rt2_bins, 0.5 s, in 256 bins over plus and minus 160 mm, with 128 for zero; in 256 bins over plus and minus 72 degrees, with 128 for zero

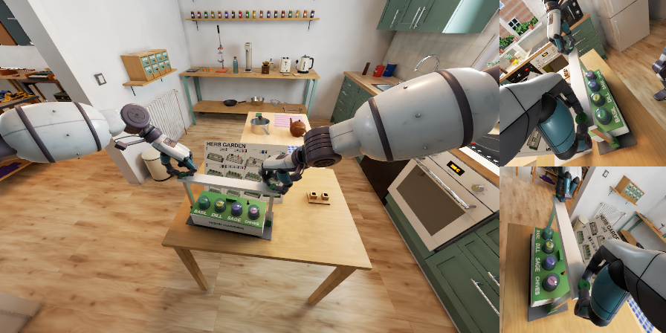R 586 -26 256, 0 0 -100, 64 77 -1, 8, tips 23 37 132, 26 76 135, 9 55 79. L 611 331 255, 0 0 -100, -6 100 0, 9, tips 24 -37 133, 26 -77 135, 9 -56 79. Base. Camera 161 8 714, 75 9 -65, 12 -99 0

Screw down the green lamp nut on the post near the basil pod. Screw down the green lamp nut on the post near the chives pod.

0 127 126 129 129 128 77 255 129 128 128 128 128 128 128 128 128 128 127 128 128 128 78 255 128 128 128 128 128 128 128 128 128 128 128 128
